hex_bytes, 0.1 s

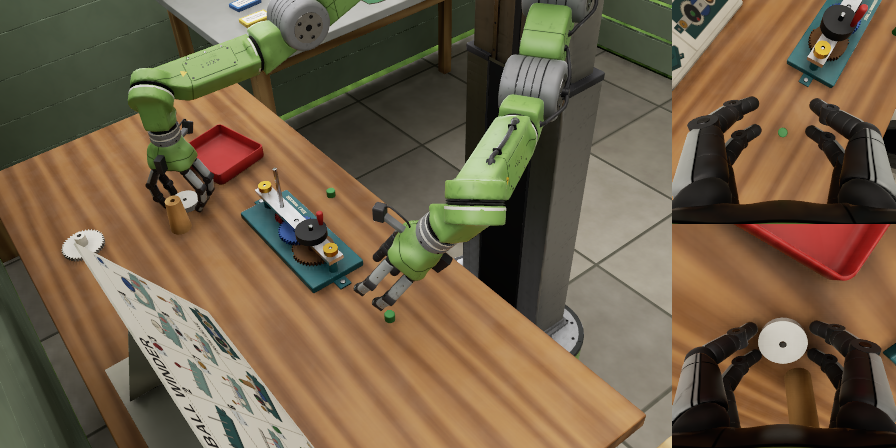R -401 915 1132, 0 100 0, 96 0 -27, 57, tips 19 -37 146, 18 37 147, -18 37 147, -18 -36 147. L -15 836 796, -54 80 26, 43 0 90, 56, tips 18 36 147, 18 -36 147, -18 -36 147, -18 35 147. Base. Camera 1780, -7 67 74, 100 10 0

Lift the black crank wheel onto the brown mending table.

8008008008008008008AC8008008008008008008008008008008008008088028127F871F81A8C0800800800800800800800800800800800800800800800
